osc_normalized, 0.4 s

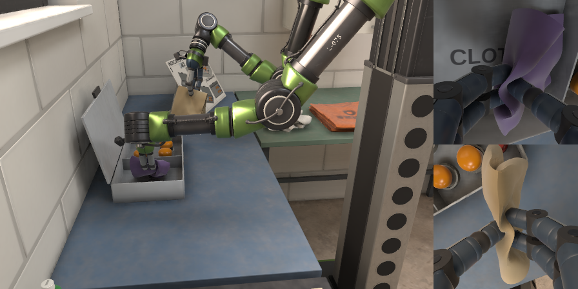R 488 -292 230, 14 0 -99, -38 -92 -5, 0, tips 0 -9 145, 12 8 146, -12 7 147. L 629 -10 83, 1 -39 -92, 1 -92 39, 0, tips 0 10 145, 12 -2 146, -12 -3 146. Base. Camera 498 1004 594, -7 -91 -41, -100 8 -1

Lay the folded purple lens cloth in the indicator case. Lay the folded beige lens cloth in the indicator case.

[0.000, 0.000, 0.000, 0.000, 0.000, 0.000, 1.00, 0.000, 0.000, 0.000, 0.000, 0.000, 0.000, 0.000, 0.000, 0.000, -0.001, 0.087, -0.076, 0.080, 0.004, 0.000, 1.00, 0.000, 0.000, 0.000, 0.000, 0.000, 0.000, 0.000, 0.000, 0.000, 0.000, 0.000, 0.000]
